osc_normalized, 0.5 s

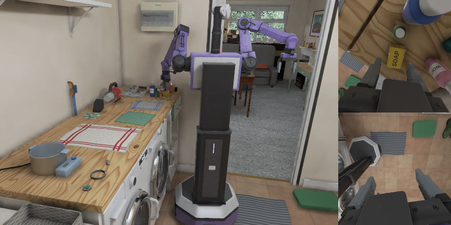R 76 -515 1210, 0 0 -100, 0 -100 0, 94. L 425 343 984, 0 0 -100, 94 35 0, 60. Base. Camera -1710 302 1509, 94 0 -33, 1 -100 1

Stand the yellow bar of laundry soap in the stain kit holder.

[0.000, 0.000, 0.000, 0.000, 0.000, 0.000, -1.00, 0.013, 0.006, -0.140, -0.001, -0.013, 0.014, -0.28, 0.000, 0.000, 0.000]
